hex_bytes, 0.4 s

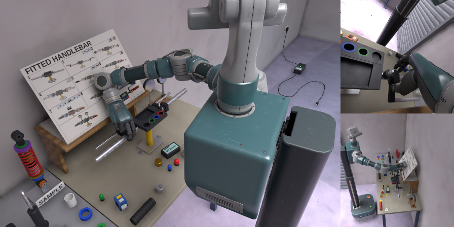R -198 758 840, 3 100 -7, 53 -7 -84, 41, tips 9 17 124, 25 74 126, 5 73 125, -10 42 57, -22 41 51. Base. Camera 924, -2 62 78, 100 3 0

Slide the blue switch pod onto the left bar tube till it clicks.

8B77FE63A80080080083C8218228017F47FC8008097ED7FE8027CE84680A7F1857800800800
